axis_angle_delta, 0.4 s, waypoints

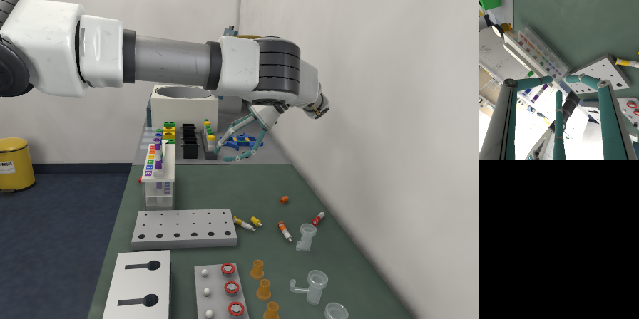R 380 -567 187, 6 70 -71, -96 -15 -22, 32, tips 0 -22 199, 19 11 199, -20 11 199. Base. Camera -460 -444 541, 89 -19 -40, -18 -98 8

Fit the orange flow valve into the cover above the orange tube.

position: 0.3 -8.2 -4.2; rotation: -0.31 0.52 -0.79 48.5; gripper: 3.2; thumb: 0.0 0.1 0.0; index: 0.0 -0.1 0.0; middle: 0.0 0.0 0.0
base: 0.0 0.1 0.0
